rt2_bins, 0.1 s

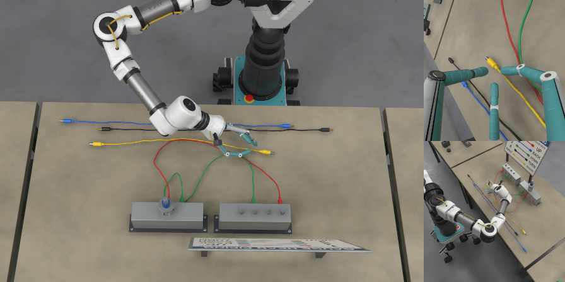R 528 -90 46, 7 77 -63, -7 -63 -77, 25, tips 0 -19 200, 17 10 199, -16 9 199. Base. Camera 1305 -237 1703, -43 1 -90, -2 100 2

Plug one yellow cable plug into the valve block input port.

0 128 135 122 128 128 128 219 128 128 128 128 128 128 128 128 128 128 128 128
